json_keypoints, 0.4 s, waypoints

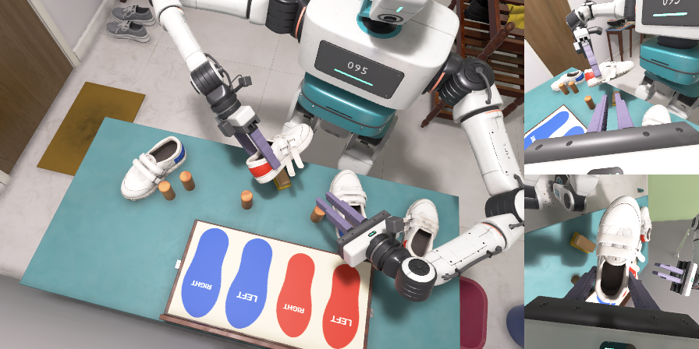R 381 -107 174, 16 71 -68, 20 65 73, 69. L 427 71 223, -44 -76 -48, -86 51 -3, 17. Base. Camera 743 40 961, -38 -16 -91, -47 88 3
{"right": {"points": [362.3, -192.9, 256.1, 372.5, -136.2, 141.9, 390.1, -78.3, 206.5]}, "left": {"points": [480.0, 162.3, 281.1, 411.6, 80.7, 222.8, 443.4, 61.7, 223.9]}, "base": [0.0, 0.0, 0.000]}

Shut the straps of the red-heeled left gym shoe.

{"right": {"points": [362.8, -187.3, 253.0, 376.5, -122.1, 145.7, 387.1, -72.7, 205.8]}, "left": {"points": [479.8, 162.3, 280.9, 411.4, 80.7, 222.6, 443.1, 61.7, 223.6]}}
